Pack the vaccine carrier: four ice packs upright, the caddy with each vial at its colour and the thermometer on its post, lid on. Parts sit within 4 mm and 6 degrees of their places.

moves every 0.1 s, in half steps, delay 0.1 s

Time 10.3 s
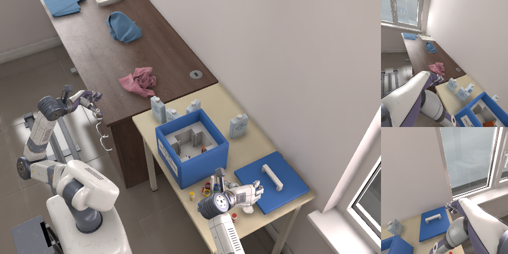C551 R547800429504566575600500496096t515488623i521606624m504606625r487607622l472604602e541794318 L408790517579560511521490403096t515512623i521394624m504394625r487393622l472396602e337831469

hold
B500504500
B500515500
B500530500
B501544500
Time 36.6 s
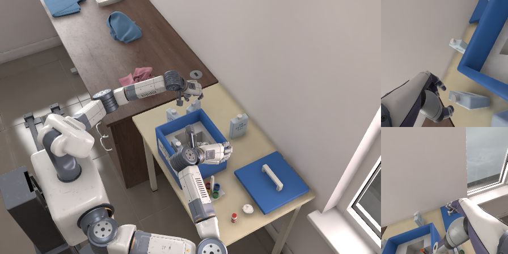C551 R523800473503566575600500496096t515488623i521606624m504606625r487607622l472604602e517794361 L504845577494594534402500482026t515481624i515425626m506457574r490459566l478461560e404820549

L501538504t500495500i500505500
L499536506
L498528504i500505500
L498518501t500496500i500506500
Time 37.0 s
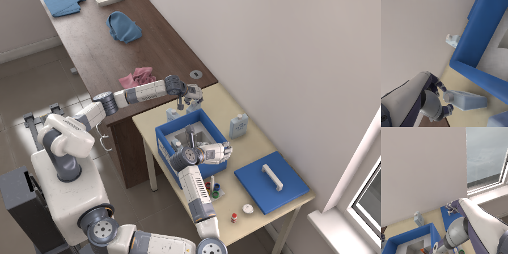C551 R523800473503566575600500496096t515488623i521606624m504606625r487607622l472604602e517794361 L504853578494594534402500482019t515477624i516429626m506457574r490459566l478461560e403823548

L500506500
Lt500497500i500506500
Lt500496500i500506499
Li500506499
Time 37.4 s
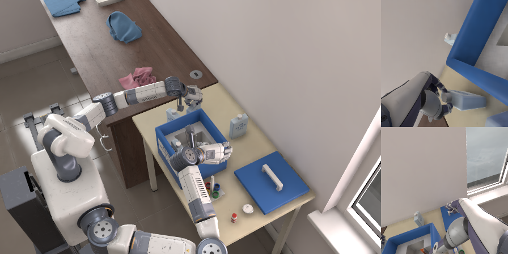C551 R523800473503566575600500496096t515488623i521606624m504606625r487607622l472604602e517794361 L504854578494594534402500482013t515474624i516434626m506457574r490459566l478461560e403823548

Lt500496500i500506500
Lt500496500i500501500
Lt500494499i501507498m500500499r500500499
Lt501481494i503519492m500500497r500500497l501499498
Lt503471488i505531486
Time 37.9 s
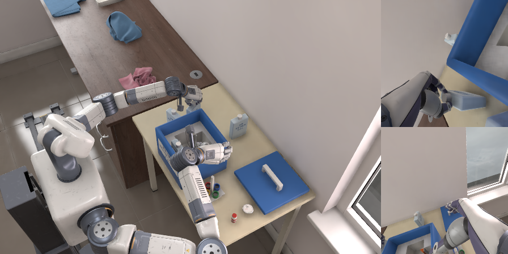C551 R523800473503566575600500496096t515488623i521606624m504606625r487607622l472604602e517794361 L504854578494594534402500482009t515471625i515436626m506457574r490459566l478461559e403823548

Lt504469486i506532484m500500497r500500497l501500497
Lt504468486i506532484m500500497r500500497l501500498
Lm500500497r500500497l500500498
Lm500500497r500500497l500500498
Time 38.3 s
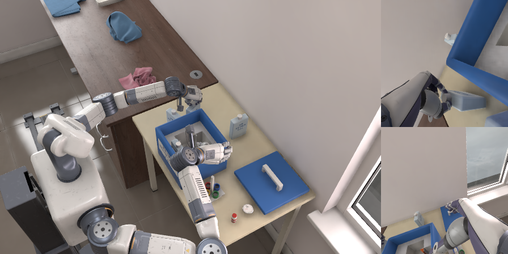C551 R523800473503566575600500496096t515488623i521606624m504606625r487607622l472604602e517794361 L504854578494594534402500482007t515469624i516438625m506456570r490460561l479460556e403824548

Li506532485m500500497r500500497l500500498
hold
Lm500500497r500499497l500499498
L500488500
L500464500502502499500t503468486m500500497l500499498
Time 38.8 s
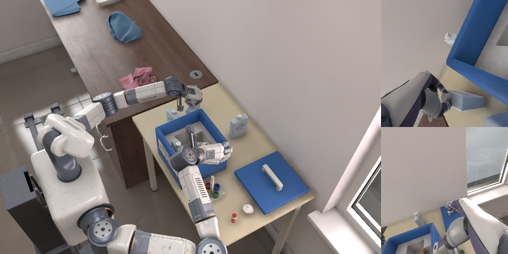C551 R523800473503566575600500496096t515488623i521606624m504606625r487607622l472604602e517794361 L504854578494594533402500482007t516470624i516438625m506456565r490459557l479460553e403823548

L500432497503506498500
L497406492504510495500m500499498r499499499l500499499e499462516
L494390482504512495500e495458516
L492384473505514494500
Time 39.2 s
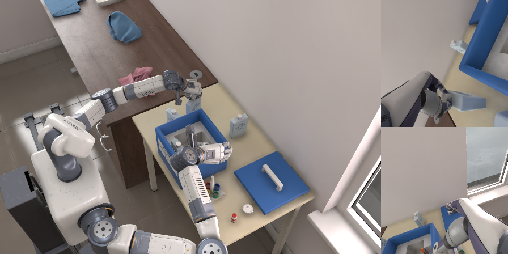C551 R523800473503566575600500496096t515488623i521606624m504606625r487607622l472604602e517794361 L504840577497593535401503486007t515469624i516438625m506456563r490458556l478459551e403819549

L490386463506516495500
L487390457505518494500
L485394446505518494500
L483400438505518494500
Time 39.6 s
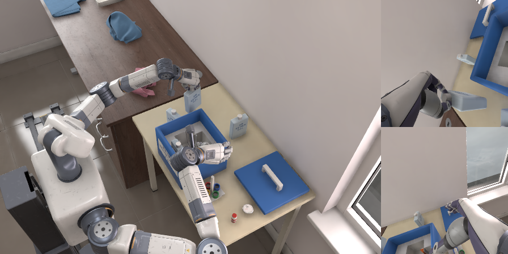C551 R523800473503566575600500496096t515488623i521606624m504606625r487607622l472604602e517794361 L502818570506592539400507498008t515469624i516438625m506455563r490458556l478458551e402812552

L481408429505518494500
L480416420506518491500
L475428411506518491500
L474446402504518492500
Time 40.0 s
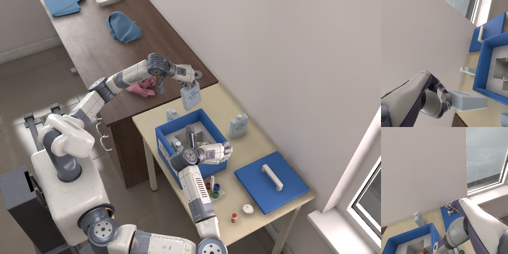C551 R523800473503566575600500496096t515488623i521606624m504606625r487607622l472604602e517794361 L498798553518589542402513513008t515469624i516438625m506455563r490458556l478458551e402806553

L475472404502516493500e498494501
L478506411501514494500e493506500
L483540430501512494500
L488570454501510494500
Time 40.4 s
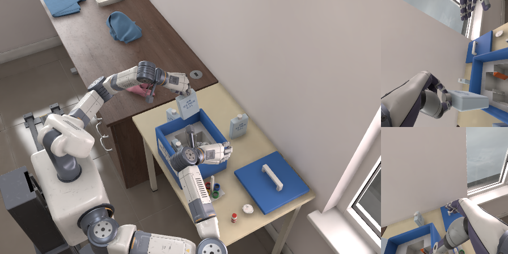C551 R523800473503566575600500496096t515488623i521606624m504606625r487607622l472604602e517794361 L494796536525588541404517522008t515469624i516438625m506455563r490458556l478458551e402806554

L492574476502508496500
L496560488500506497500
L499536496
hold
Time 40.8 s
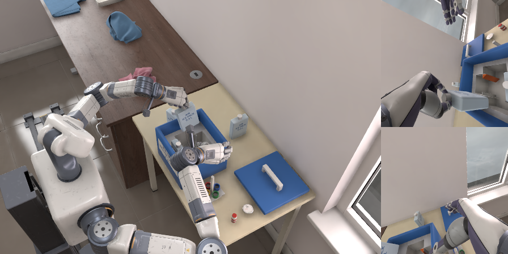C551 R523800473503566575600500496096t515488623i521606624m504606625r487607622l472604602e517794361 L493810531530586541406519527008t515469624i516438625m506455563r490458556l478458551e395813553

hold
hold
hold
hold
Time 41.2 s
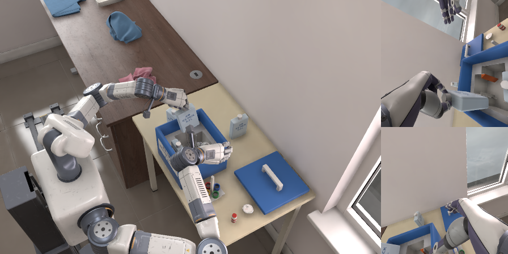C551 R523800473503566575600500496096t515488623i521606624m504606625r487607622l472604602e517794361 L493811531530587540406519527008t515469624i516438625m506455563r490458556l478458551e394815553

L493512500
L487524502502498499500
L487534502502496499500
L491532502
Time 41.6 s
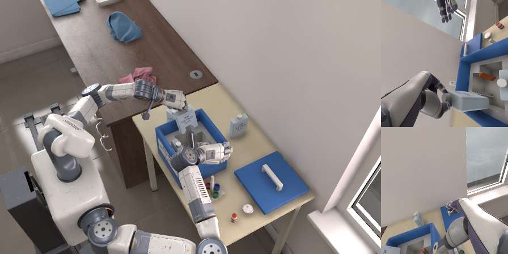C551 R523800473503566575600500496096t515488623i521606624m504606625r487607622l472604602e517794361 L492814532530586541406520527008t515469624i516438625m506455563r490458556l478458551e392816553

L498532497500498500500
L499528496
L496520498
L490514503
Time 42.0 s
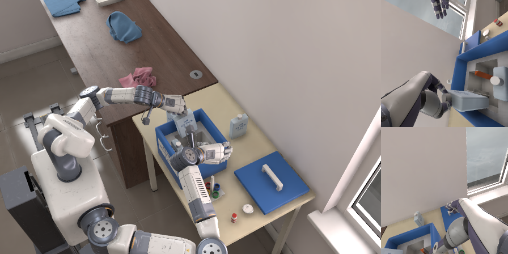C551 R523800473503566575600500496096t515488623i521606624m504606625r487607622l472604602e517794361 L491821532529586541405520525008t515469624i516438625m506455563r490458556l478458551e389819553

L483504500
L478500497
L476502491
L479506488
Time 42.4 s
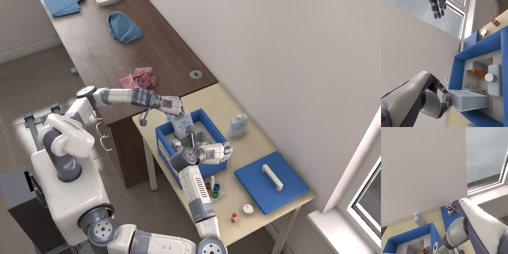C551 R523800473503566575600500496096t515488623i521606624m504606625r487607622l472604602e517794361 L487823532529586541405520526008t515469624i516438625m506455563r490458556l478458551e385819553

L488514491500500503500
L499522496498500504500
L513528500496500511500
L522528503495500516500
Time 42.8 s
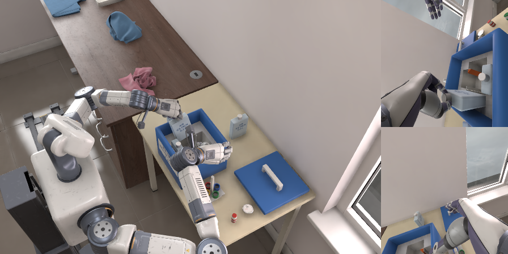C551 R523800473503566575600500496096t515488623i521606624m504606625r487607622l472604602e517794361 L486826530528587540405518525008t515470624i516438625m506455563r490458556l478458551e383820553

L528528504493502520500
L528532504494502522500
L528530504493500520500
L525530504493500518500
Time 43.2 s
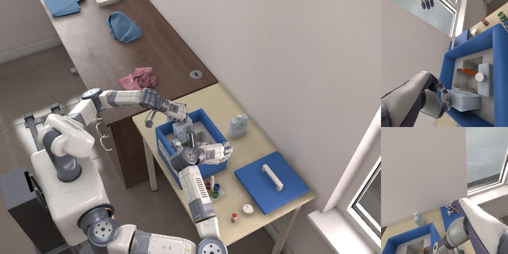C551 R523800473503566575600500496096t515488623i521606624m504606625r487607622l472604602e517794361 L491833531515592536404506526008t515470624i516438625m506455563r490458556l478458551e391821552

L514542502496500511500
L504554499t505468486r500499499
L499556498
L498546501
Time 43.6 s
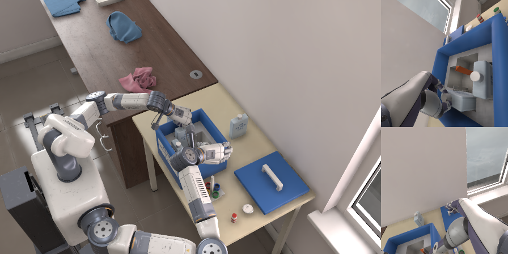C551 R523800473503566575600500496096t515488623i521606624m504606625r487607622l472604602e517794361 L493843531509594533403500526008t516470624i516438625m506455563r490458556l478458551e395824550

L500526500
L500508500
hold
hold
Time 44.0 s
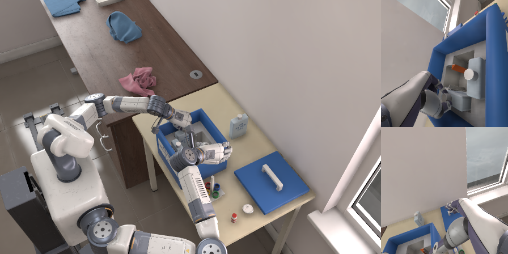C551 R523800473503566575600500496096t515488623i521606624m504606625r487607622l472604602e517794361 L493847531509594534403501526008t516470624i516438625m506455563r490457556l478458551e393826549

hold
L500500500
hold
hold
hold
L500498500
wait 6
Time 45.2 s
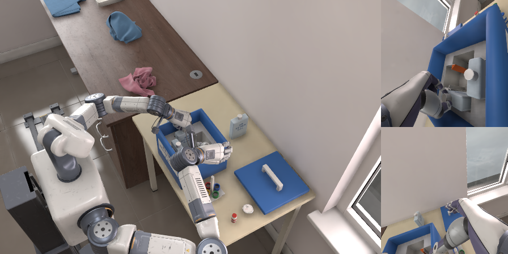C551 R523800473503566575600500496096t515488623i521606624m504606625r487607622l472604602e517794361 L493847531509594533403500526008t516470624i516438625m506455563r490457556l478458551e393826549

hold
L500500500t502474490i504526488
L501502502t501490497i502511497
L501506502t500501500i499499500
Lt499503500i497497500
L501506502t500504500i498495500
